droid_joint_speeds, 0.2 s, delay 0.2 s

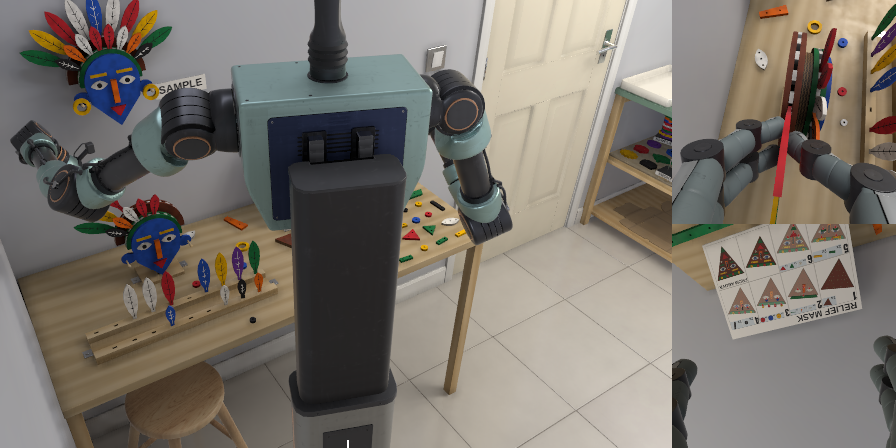R joints -1 23 135 25 -78 -76, 527 -238 1225, 77 19 -60, -15 98 12, 126, tips 0 -75 146, 12 74 147, -12 74 147. L joints 25 46 58 74 -88 2, 535 499 1075, 25 -48 -84, -90 -43 -2, 0, tips 0 9 144, 12 -6 146, -12 -7 146. Torso joints 930. Base. Camera -938 203 1979, 79 -18 -58, -21 -98 1

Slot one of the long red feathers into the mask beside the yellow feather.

[0.00, 0.00, 0.00, 0.00, 0.00, 0.00, 0.00, 0.000, 0.000, 0.000, 0.000, 0.000, 0.000, 0.000, 0.000, 0.000, -0.01, -0.02, 0.01, -0.02, 0.02, 0.01, 1.00, 0.000, 0.000, 0.000, 0.000, 0.000, 0.000, 0.000, 0.000, 0.000, 0.000, 0.000, 0.000, 0.00]
